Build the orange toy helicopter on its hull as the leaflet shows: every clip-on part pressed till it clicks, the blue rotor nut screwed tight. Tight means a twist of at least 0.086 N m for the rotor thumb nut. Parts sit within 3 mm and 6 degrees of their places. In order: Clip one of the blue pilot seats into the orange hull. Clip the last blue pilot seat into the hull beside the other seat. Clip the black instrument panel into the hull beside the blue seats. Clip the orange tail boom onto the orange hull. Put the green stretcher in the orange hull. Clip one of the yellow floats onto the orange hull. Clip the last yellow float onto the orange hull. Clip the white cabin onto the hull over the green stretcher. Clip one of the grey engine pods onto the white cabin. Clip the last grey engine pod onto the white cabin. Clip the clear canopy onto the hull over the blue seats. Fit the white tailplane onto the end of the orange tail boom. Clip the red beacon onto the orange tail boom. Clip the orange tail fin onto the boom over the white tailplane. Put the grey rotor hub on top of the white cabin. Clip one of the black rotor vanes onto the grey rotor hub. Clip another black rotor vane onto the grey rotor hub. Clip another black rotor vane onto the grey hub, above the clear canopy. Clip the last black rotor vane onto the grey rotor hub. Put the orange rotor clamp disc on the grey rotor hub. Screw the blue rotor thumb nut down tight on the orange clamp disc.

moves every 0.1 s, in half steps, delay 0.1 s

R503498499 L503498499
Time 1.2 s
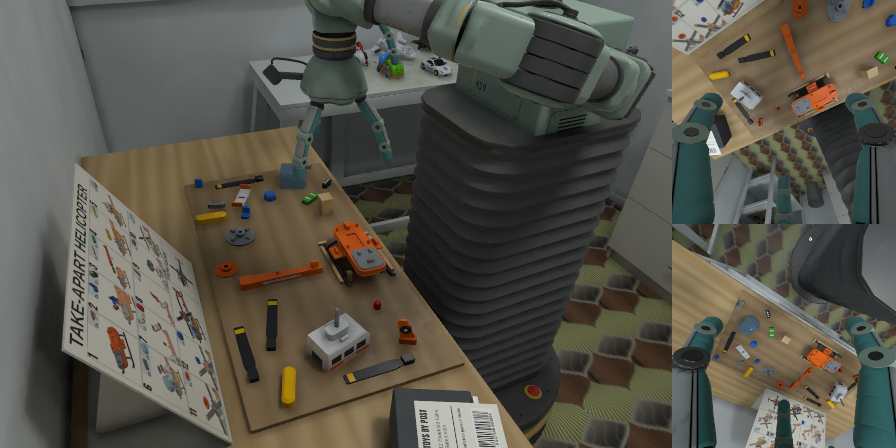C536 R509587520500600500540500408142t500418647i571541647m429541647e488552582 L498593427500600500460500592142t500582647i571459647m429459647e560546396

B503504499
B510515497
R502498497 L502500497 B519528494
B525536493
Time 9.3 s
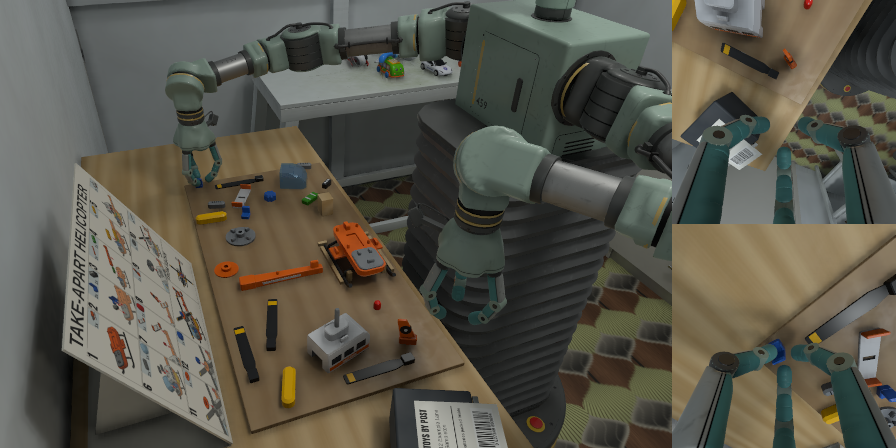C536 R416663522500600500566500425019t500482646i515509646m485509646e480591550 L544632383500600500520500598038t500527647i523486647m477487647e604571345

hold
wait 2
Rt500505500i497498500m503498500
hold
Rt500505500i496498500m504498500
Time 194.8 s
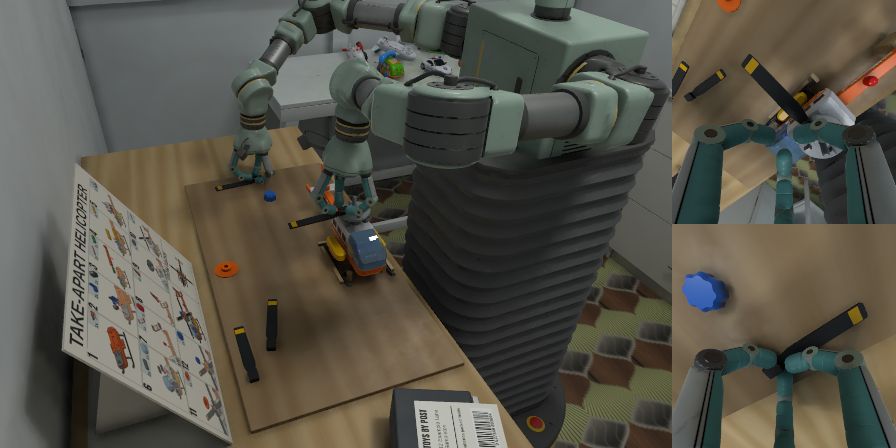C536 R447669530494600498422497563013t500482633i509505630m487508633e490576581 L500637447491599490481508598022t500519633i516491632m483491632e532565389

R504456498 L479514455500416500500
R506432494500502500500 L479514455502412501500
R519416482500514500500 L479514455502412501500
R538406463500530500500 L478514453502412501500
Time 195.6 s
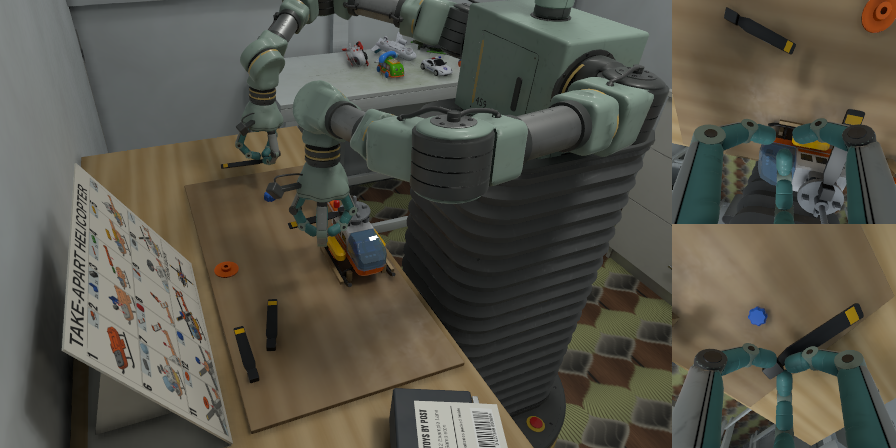C536 R458648518493600499446497584013t500482633i509505630m487508633e490565579 L493643433503599489408507537022t500519633i516491632m483491632e535574384

R596466400500576500500 L478514453502412501500
R596468400500578500500 L478514453500412500500
R596468400500578500500 L478514453499412502500
R597468399500578500500 L478514453501412503500
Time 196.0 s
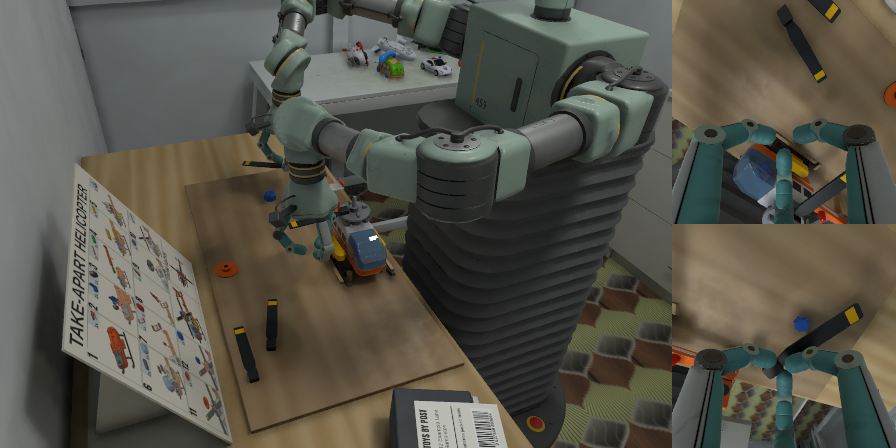C536 R473643501493600503486496599013t500482633i509505630m487508633e485563567 L489645425508599492401507488022t500519633i516491632m483491632e536579382

R597468399499578502500 L478514453501412503500e508536491
R597468399499578502500 L478514453501412503500e511540490
R596470400499578502500 L480514454502412501500
R598470401498578499500 L478514453501412503500
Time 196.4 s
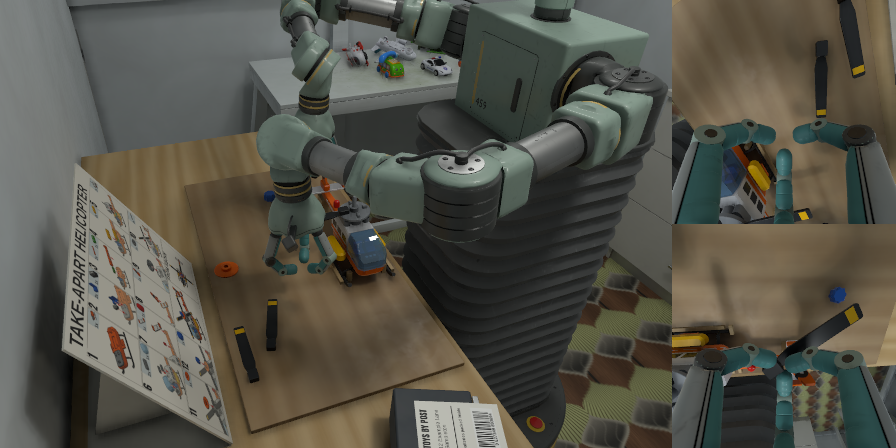C536 R489638485493600505529497596013t500482633i509505630m487508633e480563549 L485648418510599496419506442022t500519633i516491632m483491632e538584380

R594474404498576499500 L478514453499412502500
R587480411498572499500 L480516454499412502500
R571496427500558500500 L480514454499412502500
R548518452500538500500 L480514454501412503500
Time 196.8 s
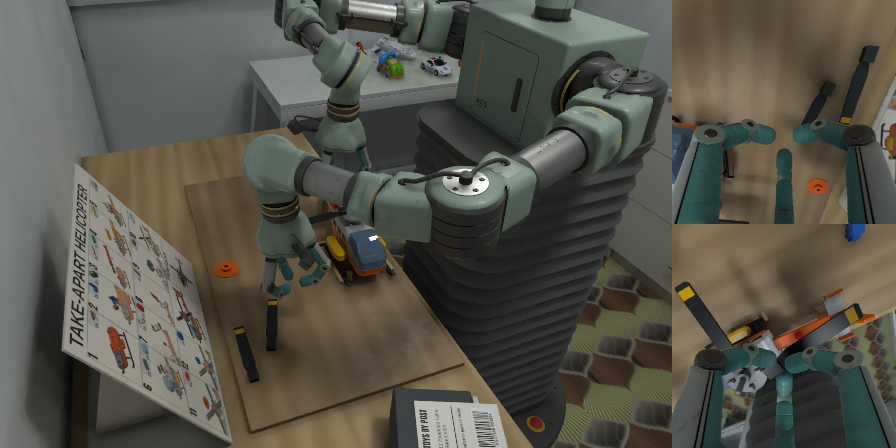C536 R503635470496600507565498576013t500482633i509505630m487508633e479565530 L481651410510600501457505410022t500519633i516491632m483491632e539589379

R528526475500522500500 L480514454499412502500
R513520492 L479514455499412502500
L478514457499412502500
L479514455499412502500
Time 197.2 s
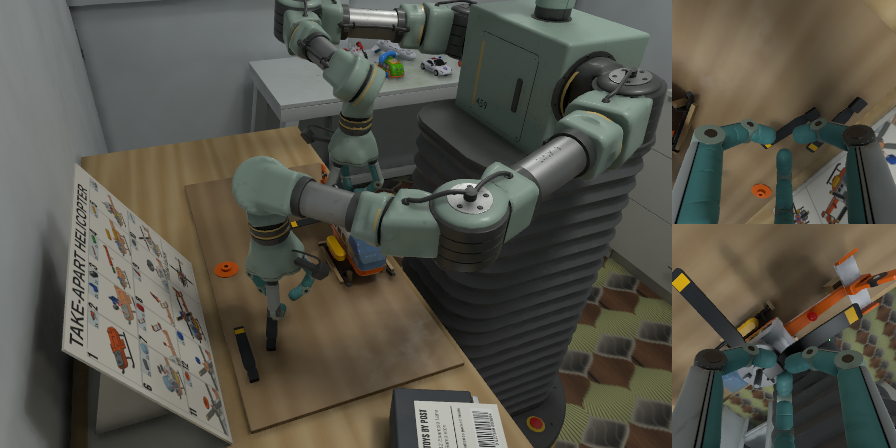C536 R506639466497600507572497570013t500482633i509505630m487508633e480569525 L477653402507600505506505400022t500519633i516491632m483491632e541593379

L479514455499412502500
R502498501 L480512454499410502500
L481514456499410502500
L481514456499412502500
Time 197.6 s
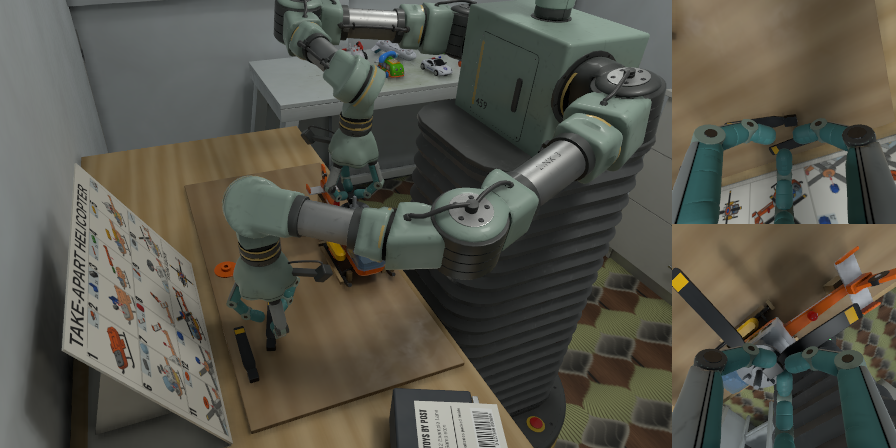C536 R506639466497600507572497570013t500482633i509505630m487508633e479569525 L473656395504600508554505416022t500519633i516491632m483491632e541596379

L481514456497412501500
L481514456497412501500
L480512458497414501500
L482514462500420500500
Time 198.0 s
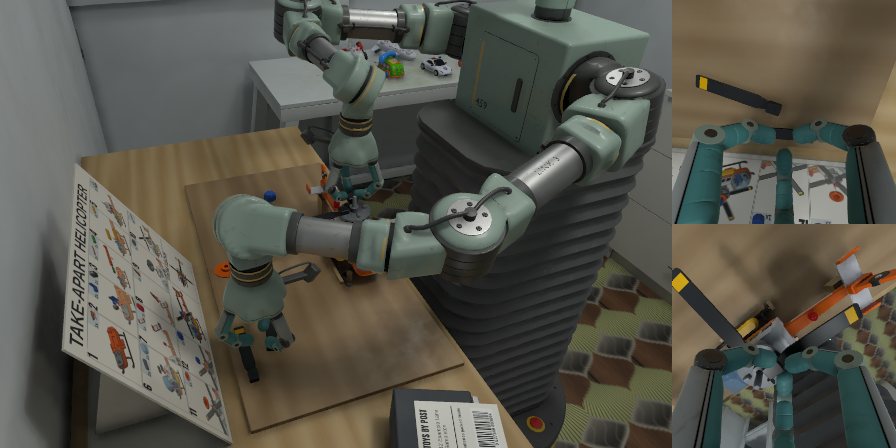C536 R506639466497600507572497570013t500482633i509505630m487508633e479569525 L470658388500600508585504447022t500519633i516491632m483491632e541598380

L486516467500432500500
L491524477500450500500
L495522485497468501500
L499514494
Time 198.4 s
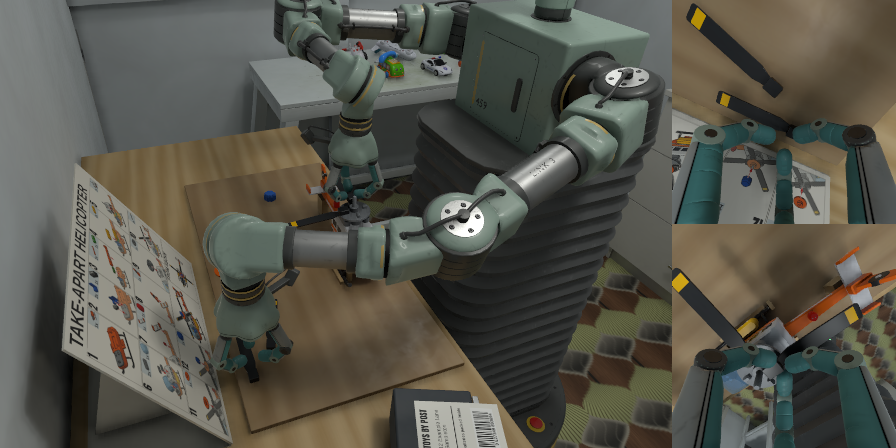C536 R506639466497600507572497570013t500482633i509505630m487508633e479569525 L467663382498600507598503483022t500519633i516491632m483491632e539600384

L501504498
hold
L503498502
hold
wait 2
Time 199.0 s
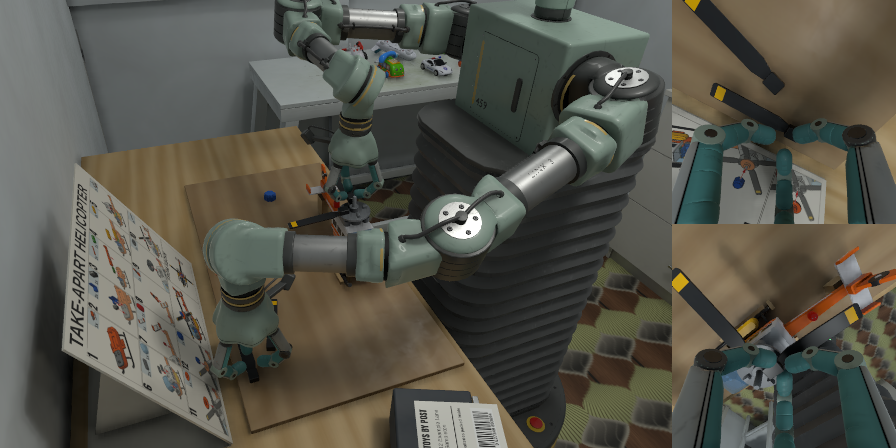C536 R506639466497600507572497570013t500482633i509505630m487508633e479569525 L466664382497600506599503485022t500519633i516491632m483491632e539601384

R501498503
L504496505
hold
R501498503
hold
L503496502
hold
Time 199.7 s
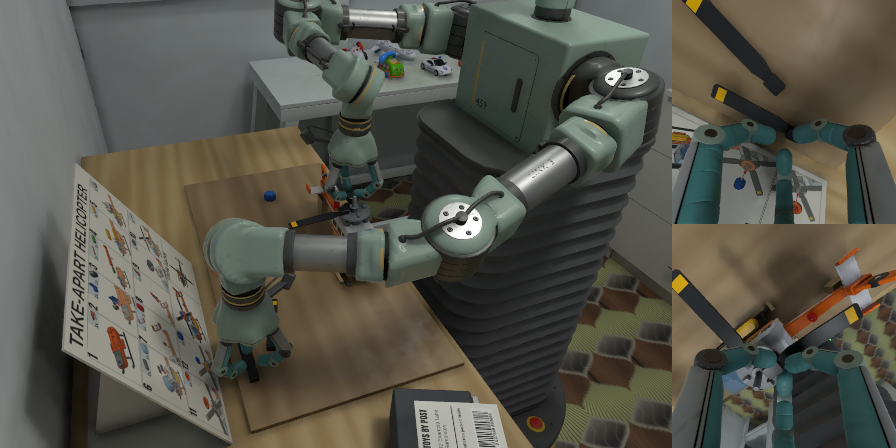C536 R506639467497600507572497570013t500482633i509505630m487508633e479569525 L467664382497600506599503485022t500519633i516491632m483491632e539601384

Lt500502500i503499500m498498500
R502500501504500505500
R502504501508498510500 L503498502
R502508501508498510500 L502510504502500501500
R503512499506500506500 L502522504
L502528504
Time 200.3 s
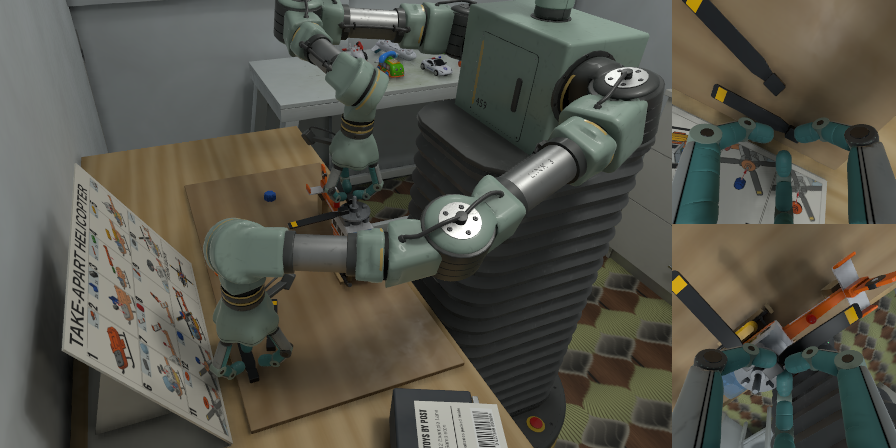C536 R506640467493599511571498570013t500482633i509505630m487508633e480568522 L466665382497600506599504485027t500521633i519490632m481489632e539602384

L502524504
L503514502
L503506502
hold
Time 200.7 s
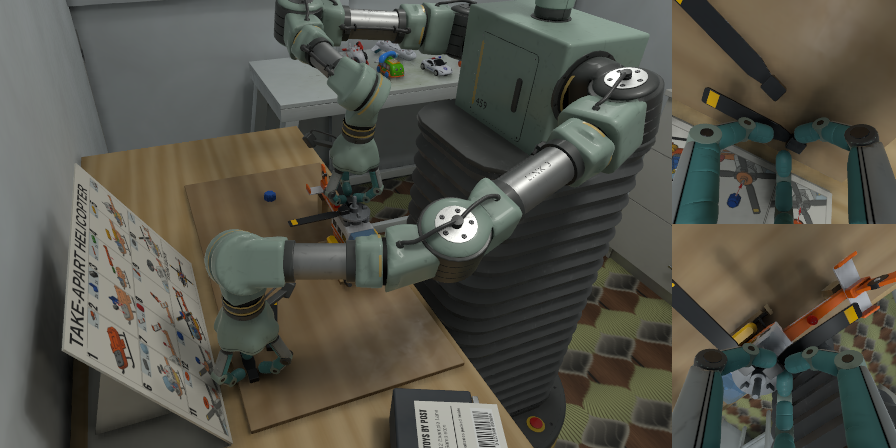C536 R506641466492599511572498570013t500482633i509505630m487508633e480568521 L466669383497600507599504485027t500521633i519490632m481489632e539604386

R503498502
hold
hold
hold
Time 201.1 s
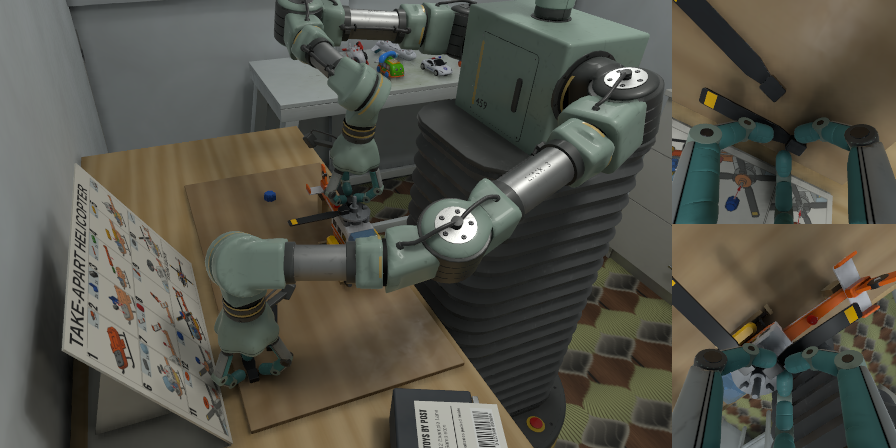C536 R506641467492599511572498570013t500482633i509505630m487508633e480569521 L466669383497600507599504485027t500521633i519490632m481489632e538604386

R502508501 Lt500494500i496502500m504502500
R502516501501498503500
R502516501 Lt500495500i496502500m504503500
Lt500496500i496502500m504503500
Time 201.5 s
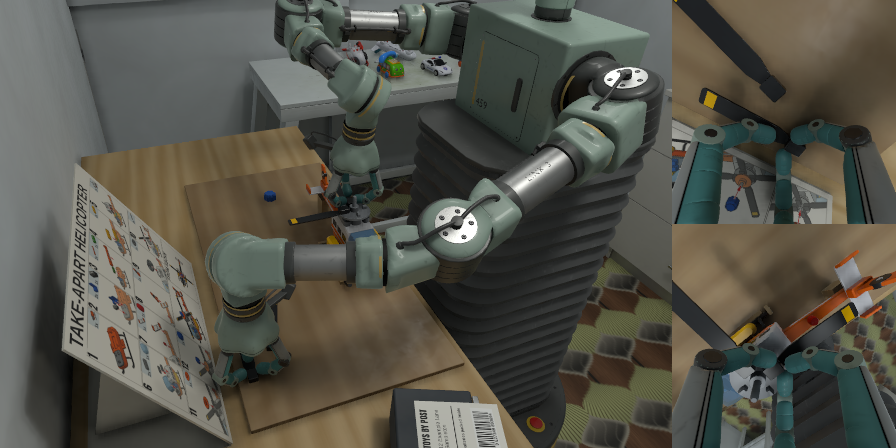C536 R506642467492599511571498570013t500482633i509505630m488509632e480569521 L466669383497600507599504485019t500516633i516491632m484490632e538604386

R502508501499500502500 Lt500501500i499500500m500501500
R502506501t500504498m501495500 Lt500499498i498501498m503502497
Li498501498m503503497
Lt500496498i497502499m504503498
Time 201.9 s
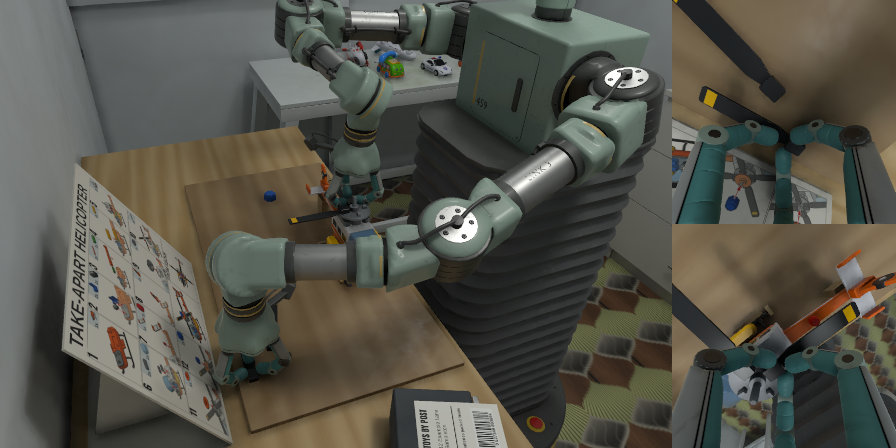C536 R506643466491599511571499570012t500482633i509505630m488509632e480570521 L466669383497600507599504485016t500516633i513493631m486491632e538604386

hold
hold
Lm503504498
R502504501t500502499m500497500
